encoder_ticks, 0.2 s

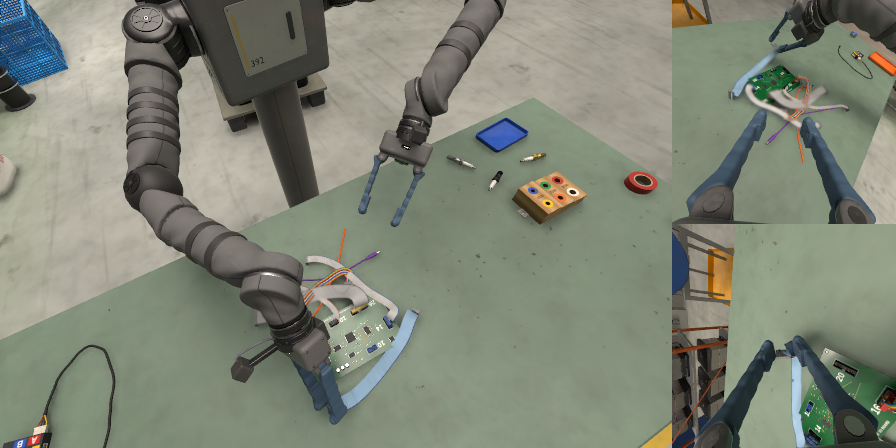R joints 67 27 -60 59 62 -74 -58, 825 -285 73, 62 -7 -78, -75 -34 -56, 29. L joints 99 38 -113 108 -112 21 26, 589 -14 149, 39 -71 -58, -81 -57 15, 55. Camera 898 -252 692, -51 22 -83, 51 85 -9
2815,2356,1370,2720,2753,1201,1384,29,3169,2481,767,3274,772,2288,2349,55

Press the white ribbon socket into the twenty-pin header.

2831,2360,1399,2654,2835,1126,1422,23,3124,2381,804,3193,679,2297,2393,55
